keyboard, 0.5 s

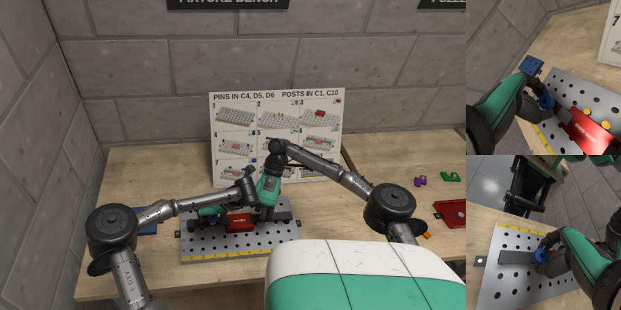R 144 793 527, 0 100 1, -33 1 -94, 31, tips 15 22 125, 24 68 126, 7 68 126, -10 41 66, -21 39 60. L -35 793 505, 0 100 0, 95 0 -32, 32, tips 15 -21 124, 24 -68 125, 7 -67 126, -10 -41 66, -21 -39 60. Base. Camera 888, 3 71 70, 100 -4 0

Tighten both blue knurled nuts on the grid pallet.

R> d1 r1 w1 e14 x17 thumb 1 18 -4 index -1 -4 -2 middle -1 -3 -3 ring 0 0 -3 little 1 0 -4 L> e14 x17 thumb 1 -12 -2 index -1 5 -1 middle -1 1 -1 ring 0 0 -3 little 1 0 -4
